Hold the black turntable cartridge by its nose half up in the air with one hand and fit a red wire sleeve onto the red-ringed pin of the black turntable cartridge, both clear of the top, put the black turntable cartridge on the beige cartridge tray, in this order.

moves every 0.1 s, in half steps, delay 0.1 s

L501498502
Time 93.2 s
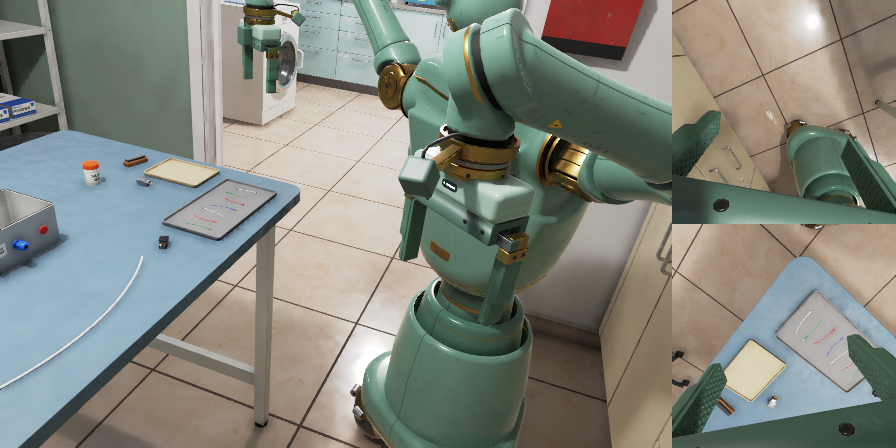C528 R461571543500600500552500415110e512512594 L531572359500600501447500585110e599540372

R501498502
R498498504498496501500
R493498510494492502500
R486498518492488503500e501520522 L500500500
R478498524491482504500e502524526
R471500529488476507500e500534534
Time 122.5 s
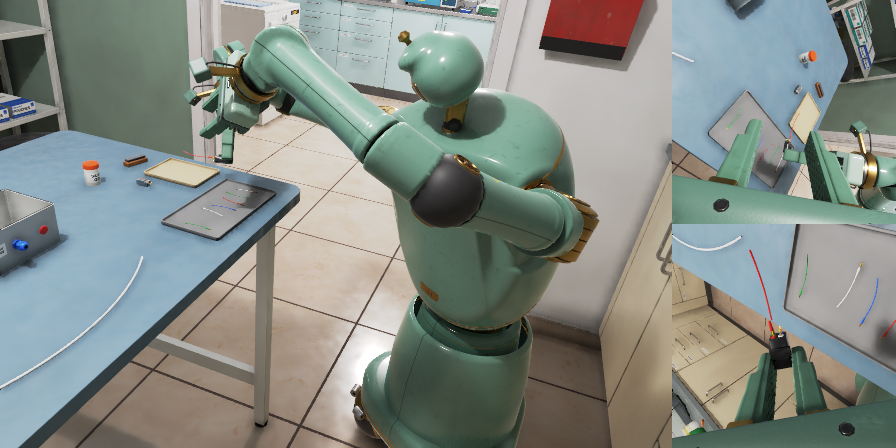C528 R448602503505580440494560579016e476591594 L449567460441564550493435575040e537561399

R448534598542502504500
R448534598542504504500
R450534597541504505500
R450534597541502505500
R451534598542502504500
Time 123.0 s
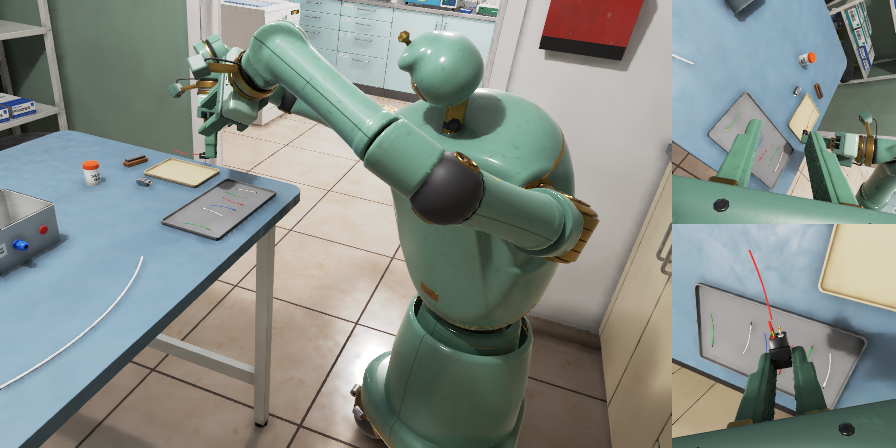C528 R434611529502596472495528596016e476590594 L449566460441564550493435576040e537561399

R452534593540504503500
R462536573531502502500
R474540552522502503500
R487546527
R497546510504500502500
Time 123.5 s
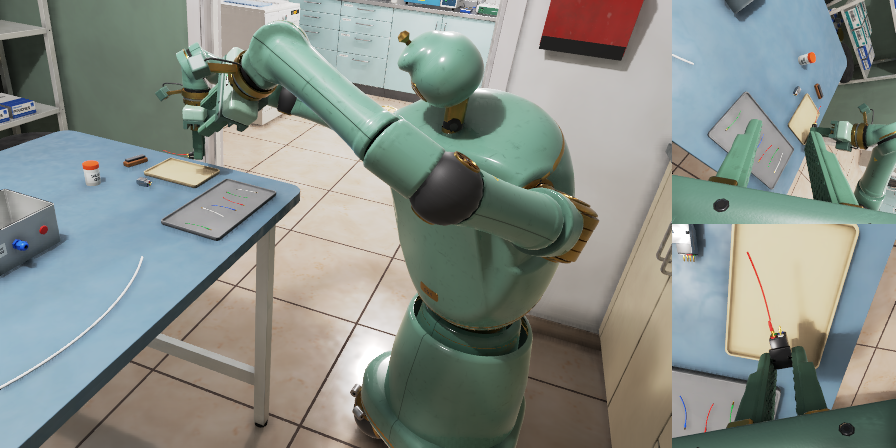C528 R424622549500600499497501600016e476592595 L449567460441564550493435576040e537561399

R500536503
R500524500
hold
hold
hold
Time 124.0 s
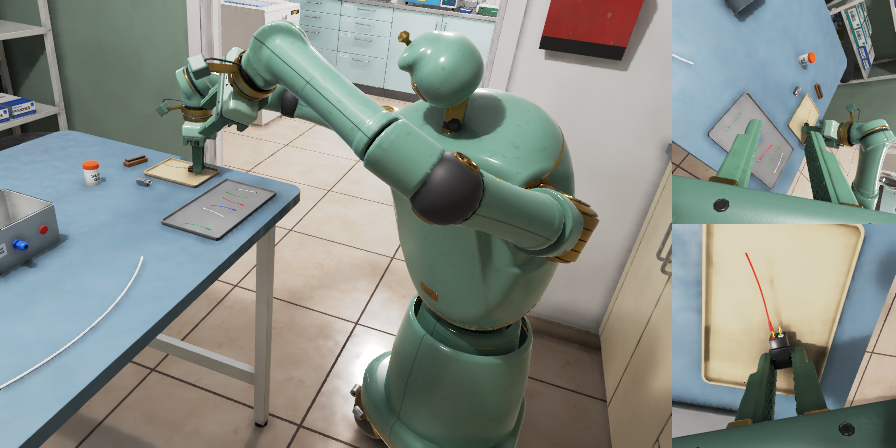C528 R424629549500600500497500600016e477593596 L449567460441564550493435576040e537561399

hold
hold
R502498499
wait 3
R503500500
R503502500
R500504500
R500504500
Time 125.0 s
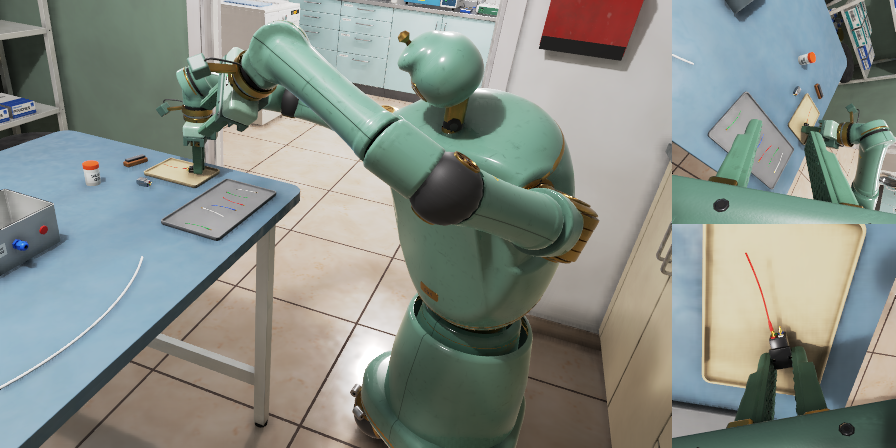C528 R424630549500600500497500600016e477593596 L449567460441564550493435576040e537561399

R500504500
R501504502
R503504500
R503498500
hold
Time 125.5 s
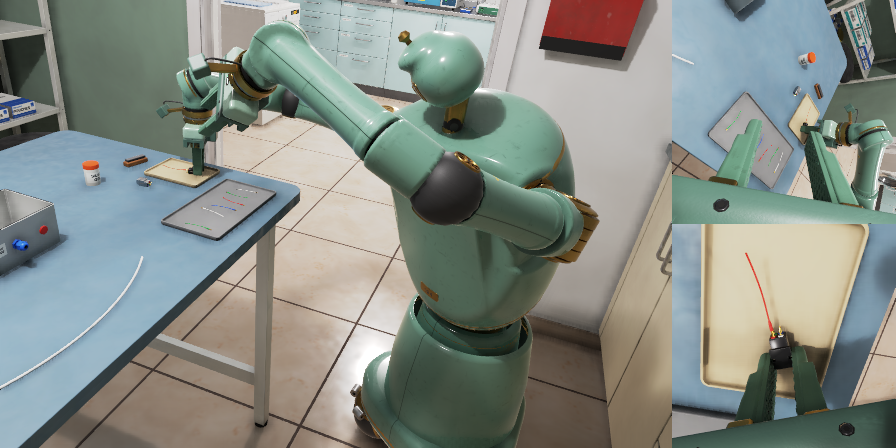C528 R424630549500600500497500600016e477593596 L449566460441564550493435576040e537561399

hold
hold
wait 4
R500498500500500500511
hold
R501492502500500500504
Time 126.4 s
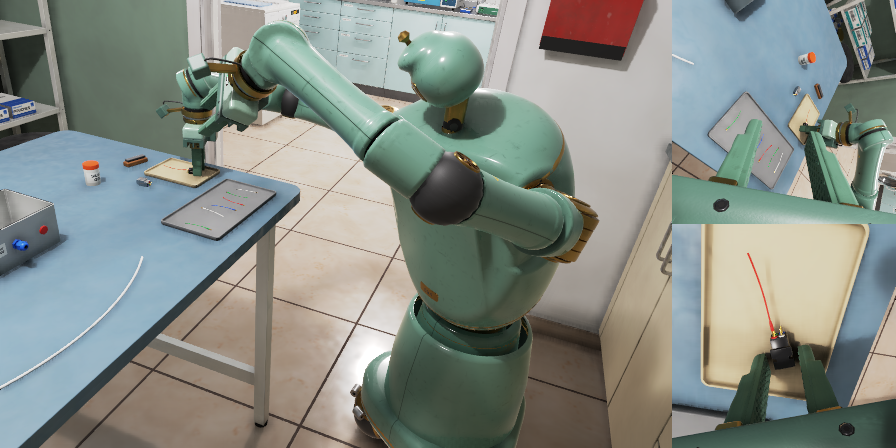C528 R424630549500600500497500600027e477593596 L449567460441564550493435576040e537561399

R503482500
R503468500500500500504
R501450502
R501434502500500500504
R502420499
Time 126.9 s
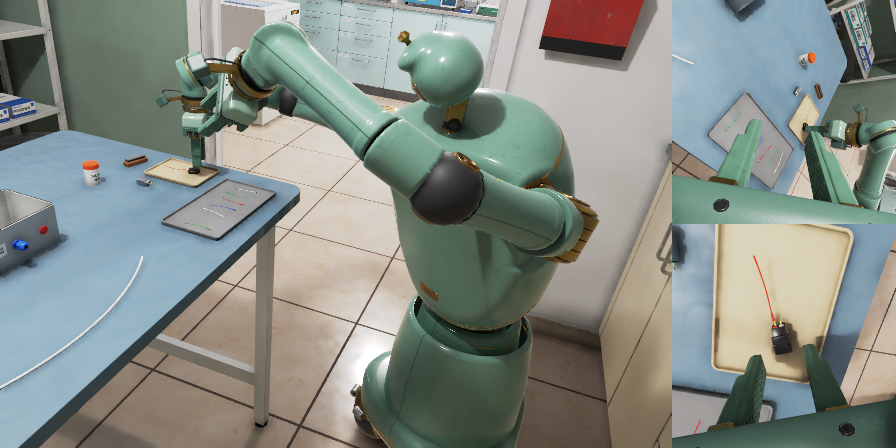C528 R424620549500600500496500600039e476591594 L449567461441564550493435576040e537561399

R502418499e489462486
R501436502e493456490
R501456502e498468494
R501480502
hold
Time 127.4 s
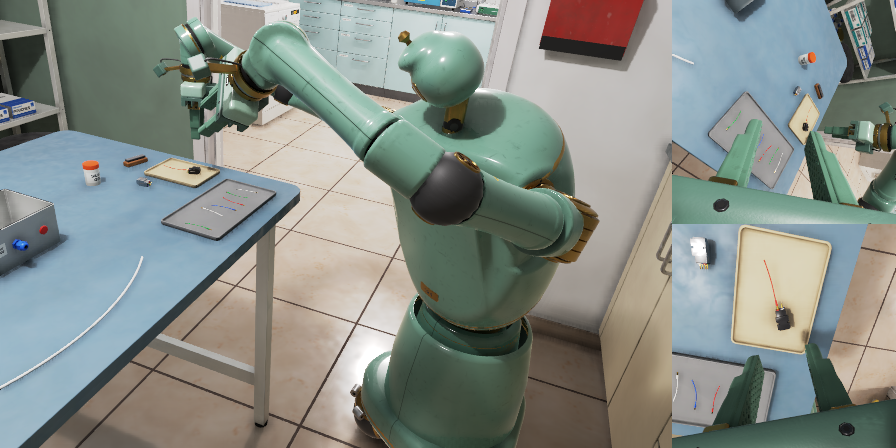C528 R424605549500600500496500600039e474583591 L449567460441564550493435576040e537561399

hold
hold
hold
hold
hold
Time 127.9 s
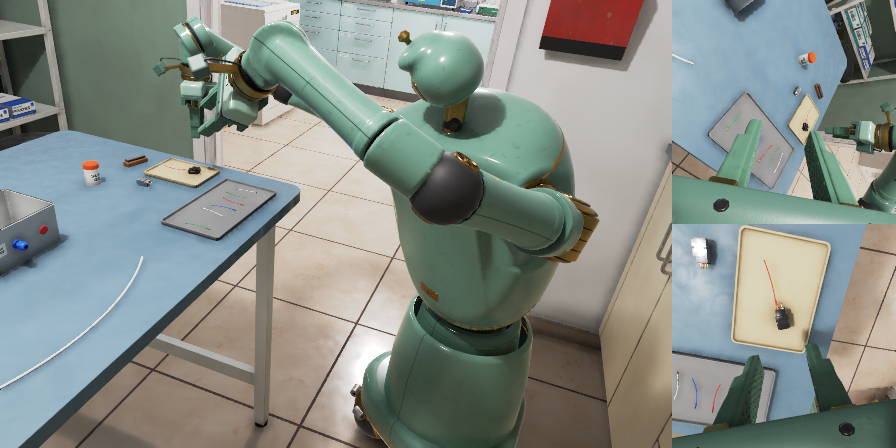C528 R424605549500600500496500600039e474583591 L449567461441564550493435576040e537561399

hold
hold
hold
hold
hold
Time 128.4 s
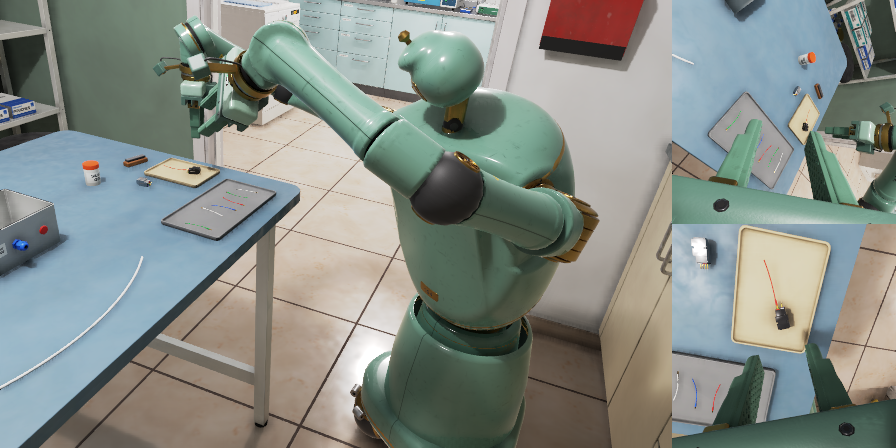C528 R424605549500600500496500600039e474583591 L449567460441564550493435576040e537561399

done
